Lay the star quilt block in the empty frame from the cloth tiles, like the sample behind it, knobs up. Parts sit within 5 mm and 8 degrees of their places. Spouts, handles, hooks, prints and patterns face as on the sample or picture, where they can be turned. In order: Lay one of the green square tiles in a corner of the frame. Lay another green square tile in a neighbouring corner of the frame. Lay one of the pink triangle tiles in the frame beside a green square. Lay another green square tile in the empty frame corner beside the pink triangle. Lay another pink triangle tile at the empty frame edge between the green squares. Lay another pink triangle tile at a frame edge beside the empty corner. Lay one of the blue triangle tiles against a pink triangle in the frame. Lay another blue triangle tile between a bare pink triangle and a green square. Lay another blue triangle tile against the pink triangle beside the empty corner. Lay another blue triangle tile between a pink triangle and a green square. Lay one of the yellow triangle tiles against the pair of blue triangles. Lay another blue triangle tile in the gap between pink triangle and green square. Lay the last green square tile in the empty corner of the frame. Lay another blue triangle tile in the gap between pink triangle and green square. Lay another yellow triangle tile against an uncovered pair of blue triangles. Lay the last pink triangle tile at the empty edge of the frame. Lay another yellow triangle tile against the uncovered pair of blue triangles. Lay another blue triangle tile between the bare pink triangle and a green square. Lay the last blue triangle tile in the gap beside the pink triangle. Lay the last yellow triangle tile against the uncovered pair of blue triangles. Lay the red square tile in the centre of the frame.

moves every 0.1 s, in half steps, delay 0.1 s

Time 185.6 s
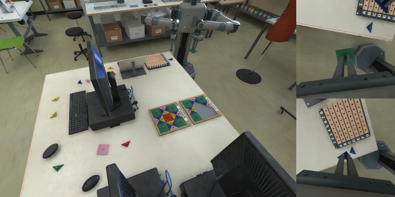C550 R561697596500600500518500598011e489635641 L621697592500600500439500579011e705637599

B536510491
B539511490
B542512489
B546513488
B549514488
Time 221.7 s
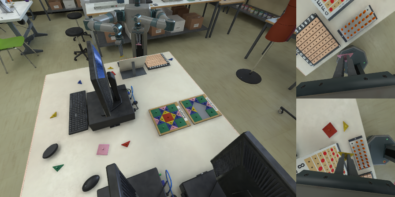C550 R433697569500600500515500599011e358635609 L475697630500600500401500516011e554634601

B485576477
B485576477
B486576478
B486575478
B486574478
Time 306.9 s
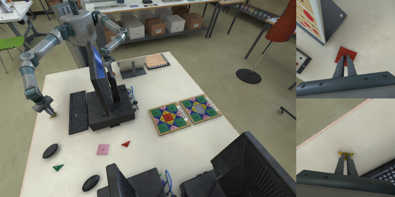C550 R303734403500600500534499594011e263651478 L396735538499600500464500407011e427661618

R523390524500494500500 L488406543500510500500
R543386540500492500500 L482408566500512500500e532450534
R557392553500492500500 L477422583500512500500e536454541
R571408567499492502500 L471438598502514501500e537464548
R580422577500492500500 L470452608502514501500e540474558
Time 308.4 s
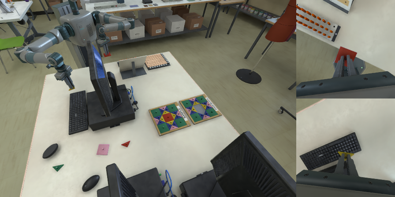C550 R344697451500600499518501598011e264642477 L379709595500600499441499419011e446648648

R551496626503492499500 L495500513502502501500
R548498629
R542498631503492499500
R537496634502492501500e541488494
R533496634500492500500
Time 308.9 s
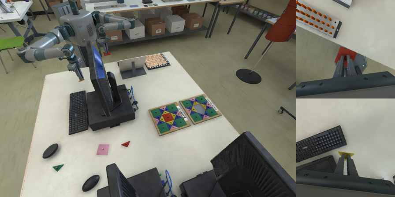C550 R354697477500600500513500599011e271641476 L378709597500600500440500420011e446648648

R527498632500492500500
R522498624503492499500
R514498604503492499500
R508498569
hold
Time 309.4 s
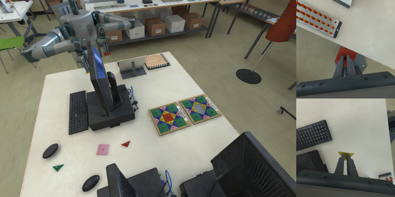C550 R359697502500600500507500600011e280639475 L378709597500600500440500420011e446648648

hold
hold
hold
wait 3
B501502499
B502506498
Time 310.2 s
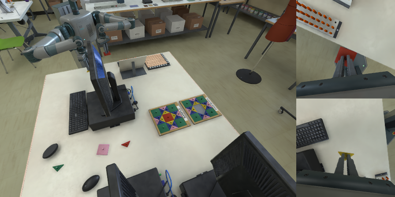C550 R359697505501600500507500600011e280639475 L378709597500600500440500420011e446648648

R500498504 B503510496
L500500504499500502500 B505514495
B506517494
B507520492
B508523491
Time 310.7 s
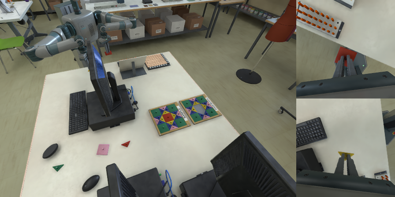C550 R363697509501600500509500600011e283639481 L383709601499600500438500421011e453648651

B509527490
B510530489
B511533487
B512536486
B514539486
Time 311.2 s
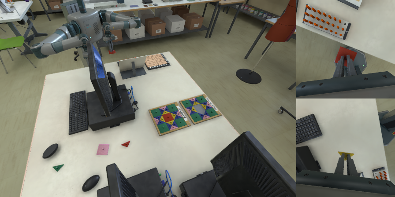C550 R369697517501600500513500599011e289639494 L394709608499600500435500424011e466648655

B515541485
B516544483
B516547482
B517550481
B518552480
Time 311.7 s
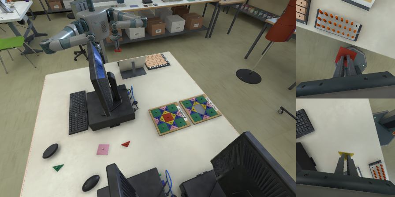C550 R380697529501600500519500598011e300639511 L410709618499600500431500428011e486648661

B520554479
B520556479
B521559478
B522561477
B523563476
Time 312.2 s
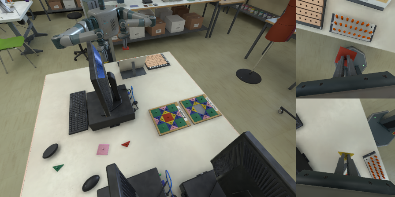C550 R396697543501600500527500596011e314639532 L433709630499600500425500434011e513648666

B523564475
B523565475
B524567474
B524569474
L501498503 B525570473
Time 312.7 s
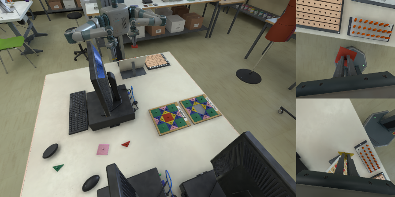C550 R415697558501600500536500593011e333639555 L460709641499600500419500441011e543648670

B525570473
B526571473
B526572473
B526573472
B526573472
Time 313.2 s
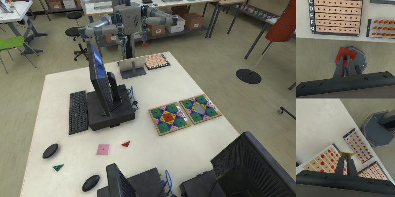C550 R437697572501600500545500589011e355639578 L491709650499600500414500450011e576648670

B527573472
B527573472
B526573472
B526572473
B526572473
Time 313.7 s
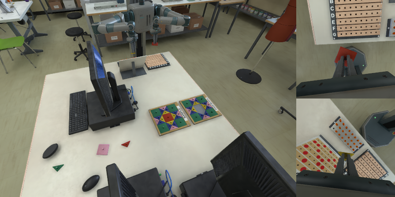C550 R462697584501600500554500584011e381639598 L523709656499600500409500459011e610648668

B526572473
B526571473
B525570473
B525569473
B524568474
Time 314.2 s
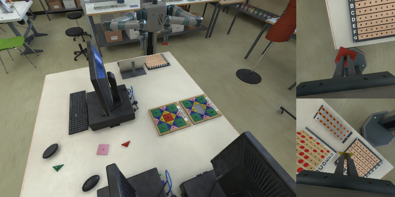C550 R487697594501600500562500578011e407639616 L555709659499600500405499468011e643648661

B524566475
B523564475
B523563476
B522562477
B521560477
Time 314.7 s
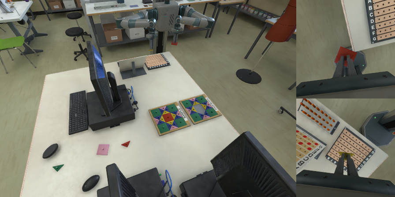C550 R510697600501600500569500572011e433639629 L584709659499600500403500477011e672648653

B520557478
B520555479
B519553480
B518551481
B517548482
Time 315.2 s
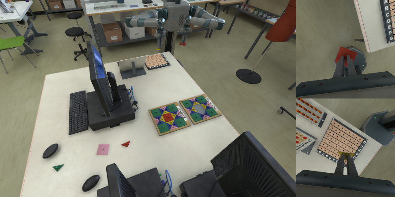C550 R531697603501600500575500566011e456639639 L609709656499600501401500485011e695648644

B516545482
B515543483
B514540485
B513537486
B511534487
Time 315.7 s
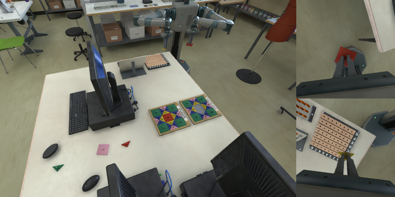C550 R547697605500600500579500562011e473639645 L628709653499600501400499491011e713648635

B510531488
B510528490
B509525491
B507521492
B506518493
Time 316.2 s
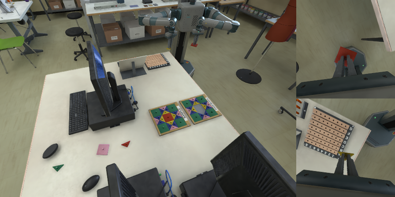C550 R558697605500600500581500558011e485639648 L641709650499600501400499495011e724648630

B505515494
B504511495
B503508497
hold
B501502499
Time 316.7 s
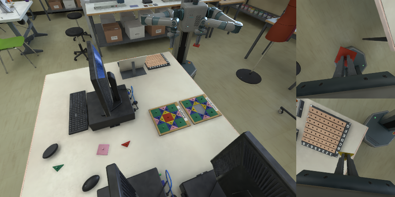C550 R562697606500600500582500557011e489639649 L646709649499600501400500497011e728648627

B503501498
B508502497
B513502495
B518503493
B523505491
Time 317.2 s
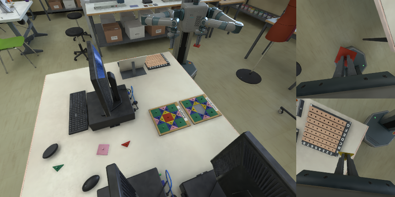C550 R562697603500600500583500556011e490639646 L646709645500600500400500498011e728648621

B527506490
B531506488
B536507486
B540508484
B543508483
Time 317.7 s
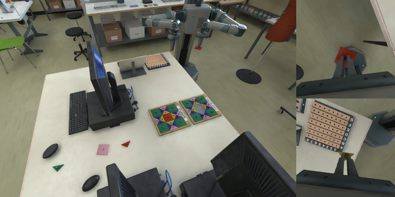C550 R562697590501600500585500552011e492639636 L648709629500600500400500503011e729648600

B547508482
B550509481
B553510480
B555511478
B558511477
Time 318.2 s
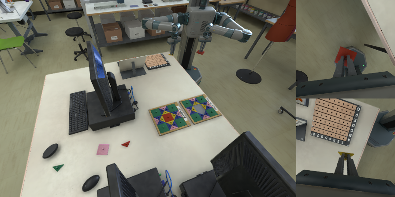C550 R560697570501600500589500546011e493639621 L648709602500600501400500510011e727648567

B560511477
B561511477
B562511476
B563511475
B564512475
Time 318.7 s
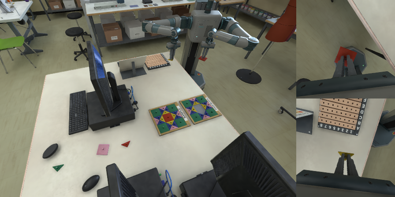C550 R555697546500600500592500538011e493639602 L646709570500600501402500519011e721648527

B564512475
B563511475
B563511476
B562511476
B560511476
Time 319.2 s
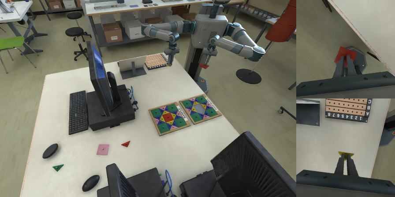C550 R548697521500600500596500529011e492639582 L641709536500600501404500528011e712648487

B558511477
B556511478
B554510479
B552510480
B549509481
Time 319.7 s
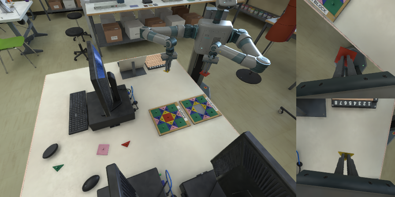C550 R540697499500600500598500521011e489639566 L634709507500600501407499536011e700648453

B545508483
B541508484
B537507485
B533506487
B528506489
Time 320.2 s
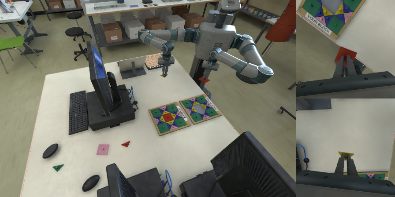C550 R533697484500600500599500515011e486639554 L627709485500600501409499541011e690648428

B524505491
B520504492
B515503494
B510502496
B506501498
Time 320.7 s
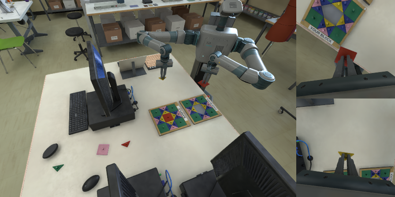C550 R529697476500600500599500512011e485639548 L623709475500600501410500544011e686648418

hold
hold
hold
R531498480500498500500
R559498458500496500500
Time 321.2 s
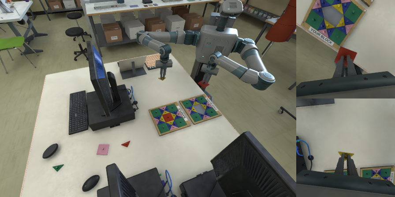C550 R529697476500600499599500512011e485639547 L623709474500600501410500544011e685648417

R589498435500494500500
R604498424500492500500
R612498418500492500500e542488366
R616498420498492499500e553484366
R616498420498494499500
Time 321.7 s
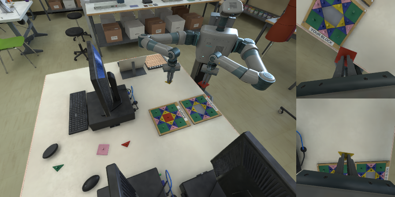C550 R547697461500600500599500517011e492637521 L623709474500600501410500544011e685648417

R616500420498494499500
R615502417498494499500
R615506417500492500500
R615508417
R615512417498492499500
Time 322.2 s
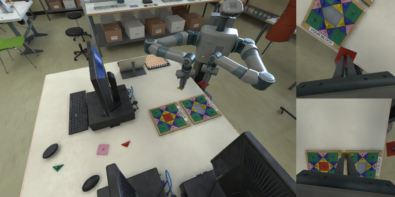C550 R571698444500600501598500522011e508636495 L623709474500600501410500544011e685648417

R612520418
R611528420498492499500e597514406
R609536421497492501500e602516412
R606544422497492501500e603522419
R600560427497494501500e602536427
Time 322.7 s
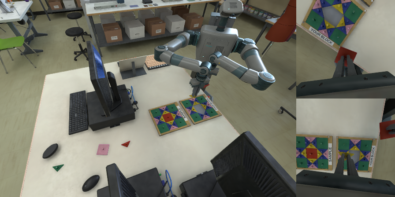C550 R595703426500600501596500527011e529639475 L623709474500600501410500544011e685648417

R591574434498494499500e596546438
R575588447498494499500
R556596459498492499500
R535592475498492499500
R518582487498492499500
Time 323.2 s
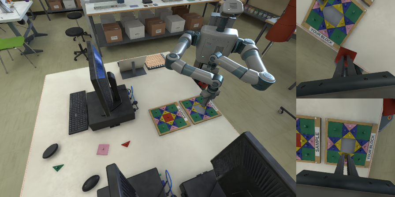C550 R611720414500600501595500531011e545649465 L623709474500600501410499544011e685648417

R506562496
R500544500
R499524502
hold
hold
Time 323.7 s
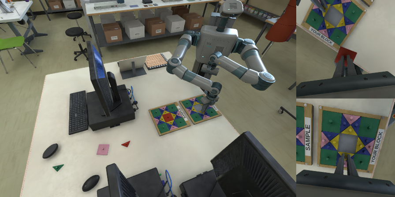C550 R613732413500600500594500534011e546655465 L623709474500600501410499544011e685648417

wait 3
R499498502
R497500501
hold
hold
R499498502
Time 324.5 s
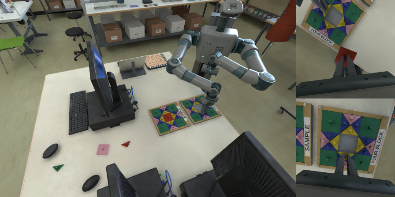C550 R612732413500600500594500534011e546655465 L623709474500600501410499544011e685648417

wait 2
R501506503500498500500
R503512503
R504516500
R506510496
hold
R503502499498500499500
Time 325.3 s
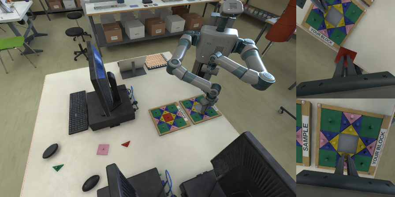C550 R613734412500600500594500535011e547656465 L623709474500600501410499544011e685648417

hold
hold
hold
R501498503500500500510
R501498503500500500506
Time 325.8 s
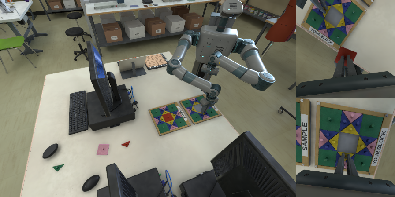C550 R613735412501600500594500535011e547657465 L623709474500600501410499544011e685648417

hold
hold
R499494502
R499472502
R494448500 L499498497
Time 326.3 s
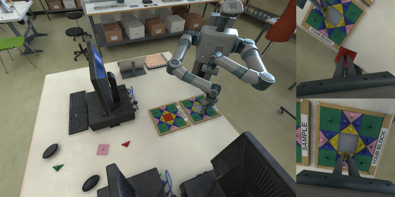C550 R613734412501600500594500535017e547656465 L623709474500600501410499544011e685648417

R467426496 L490498469500504500500
R434420492500500500509 L480498435500508500500
R402436489 L471502401500512500500
R382456485 L463504381500514500500
R371476485 L463510373497514501500
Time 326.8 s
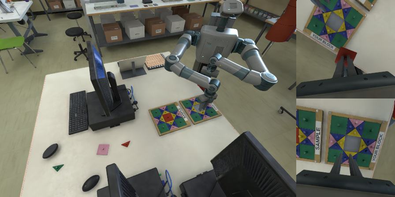C550 R602721411501600499594500535026e537648469 L620709463500600502413499548011e691649416

R367486484 L461516370497514501500
R366492486 L463526371497514501500
R366496486 L464538375497512501500
R367498484 L467556389497512501500
R367498484 L473570408496514500500e492534503
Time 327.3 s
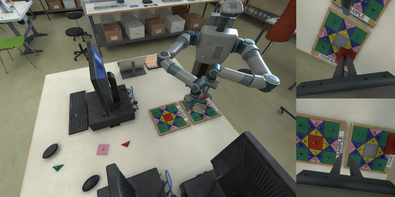C550 R574719407501600500594499535026e524648478 L612715436500600502418499557011e694653416

R367498484 L480576439496514500500e490536505
R366498486 L489572466497514501500
R366498486 L494560487497510501500
R367498484 L500544496
R367496484 L500524500
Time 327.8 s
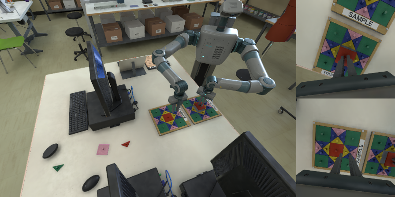C550 R546719403501600500594499535026e517648484 L609730425501600501423500564011e693660417

R369498485
R381498487
R399498490
R434496492
hold
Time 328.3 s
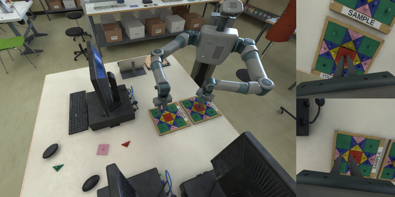C550 R520719400502600500594499535026e516648485 L608732425500600500423500564011e693661417

hold
hold
R501498503
hold
hold
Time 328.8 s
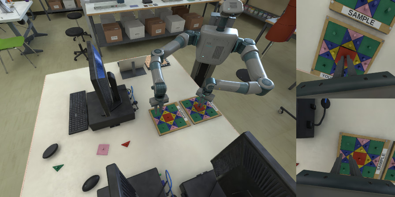C550 R517719399501600500594499535026e516648485 L608732425500600500423500564011e693661417

hold
R506498502
hold
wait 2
L502510501500502500500
L501518503502502501500
